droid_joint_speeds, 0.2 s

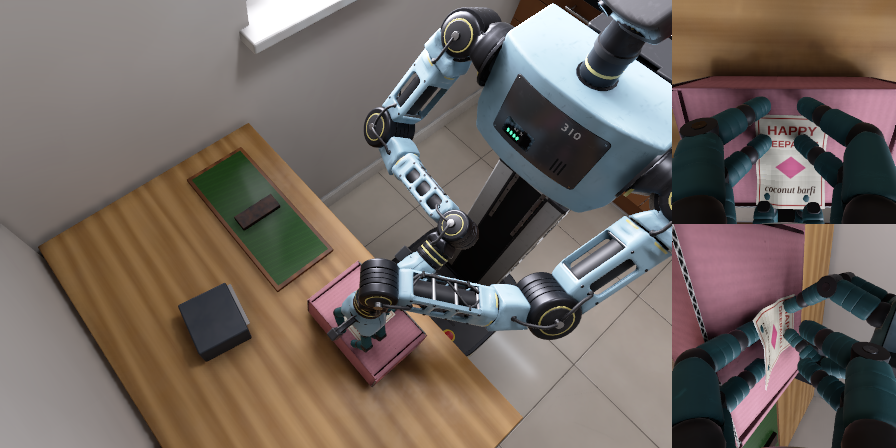R joints 25 16 -71 110 -27 -85 73, 470 3 113, 85 0 -52, 52 0 85, 28, tips 18 -24 131, 19 20 131, -19 20 131, -19 -22 131. L joints 49 0 -49 69 30 -98 135, 541 7 97, 13 0 -99, 0 -100 0, 20, tips 18 18 132, 19 -18 131, -19 -19 131, -19 17 130. Torso joints 784. Base. Camera 776 160 1079, -32 -33 -89, -77 64 4

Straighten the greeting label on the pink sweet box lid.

[-0.01, 0.00, -0.01, 0.03, -0.01, -0.02, -0.01, 0.58, -0.001, -0.023, -0.005, 0.000, -0.005, 0.000, 0.000, 0.000, 0.000, 0.000, -0.031, -0.003, 0.00, 0.00, 0.00, 0.00, 0.00, 0.00, 0.00, 0.82, 0.000, 0.000, 0.000, 0.000, 0.000, 0.000, 0.000, 0.006, 0.002, 0.000, 0.000, 0.000, 0.000, 0.000, 0.000, 0.00]
